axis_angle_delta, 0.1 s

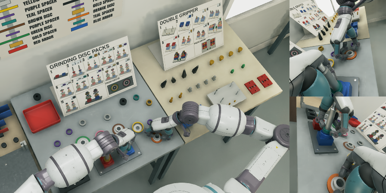R 554 -230 4, -14 11 -98, 64 77 0, 18, tips 24 31 133, 25 85 135, 8 54 93. L 560 -57 55, -17 -7 -98, -50 86 3, 16, tips 25 -33 133, 26 -83 135, 9 -56 79. Base. Camera 86 334 1676, 36 -33 -87, -50 -86 11

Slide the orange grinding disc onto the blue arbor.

right position: 0.0 0.0 0.1; gripper: 1.5; thumb: 0.0 0.1 0.0; index: 0.1 -0.5 0.0; middle: 0.0 0.0 0.0
left position: 0.0 0.0 0.0; rotation: -0.36 -0.93 -0.09 0.2; gripper: 1.7; thumb: 0.0 0.1 0.0; index: 0.0 -0.1 0.0; middle: 0.0 0.0 0.0
